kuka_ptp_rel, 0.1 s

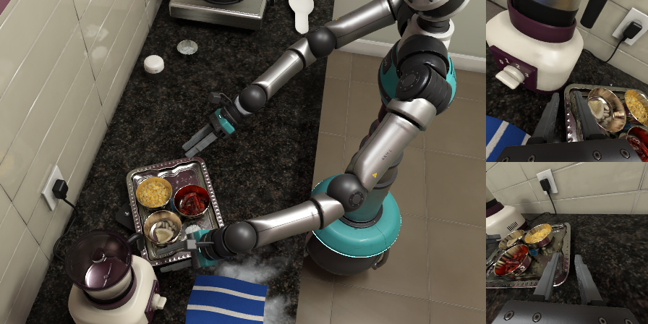R joints 58 -11 -75 52 18 -32 -115, 570 246 922, 67 55 -50, 42 -83 -35, 31. L joints 35 48 2 47 -119 48 -6, 550 576 920, 77 10 -63, 41 -84 36, 31. Torso joints 272. Camera 322 1064 2081, 7 -57 -82, -98 -18 4

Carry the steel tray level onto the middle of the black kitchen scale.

R: PTP_REL {A1 0.24, A2 2.48, A3 0.31, A4 5.05, A5 0.35, A6 -2.81, A7 0.36}
L: PTP_REL {A1 -3.10, A2 1.34, A3 1.51, A4 4.66, A5 -0.07, A6 1.61, A7 2.96}
